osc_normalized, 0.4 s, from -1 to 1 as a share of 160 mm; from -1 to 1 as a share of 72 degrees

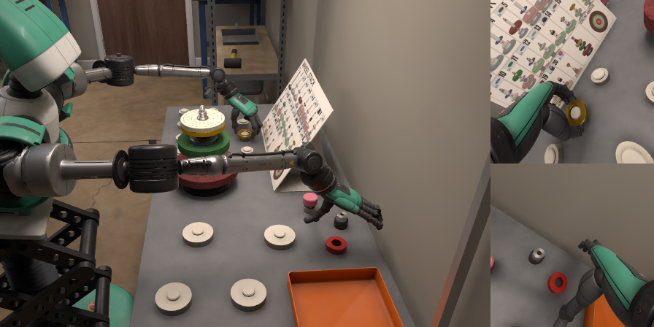R 787 -274 856, 0 0 -100, 98 -20 0, 96, tips 15 -37 106, 21 129 107, 4 130 108, -12 131 105, -31 125 83. L 678 327 809, 3 0 -100, -79 61 -2, 51, tips 15 -13 124, 24 -79 125, 6 -78 125, -10 -43 56, -22 -41 51. Base. Camera 371 -1066 1574, 18 83 -53, 98 -21 0

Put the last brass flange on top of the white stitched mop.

[0.000, 0.000, 0.000, 0.000, 0.000, 0.000, -1.00, 0.000, 0.000, 0.000, 0.000, 0.000, 0.000, 0.000, 0.000, 0.000, 0.000, 0.000, 0.000, 0.000, 0.000, 0.000, 0.002, 0.000, 0.189, 0.000, 0.000, 0.000, 0.26, 0.000, 0.000, 0.000, 0.000, 0.000, 0.000, 0.000, 0.000, 0.000, 0.000, 0.000, 0.000, 0.000, 0.000, 0.000, 0.000, 0.000, 0.000]
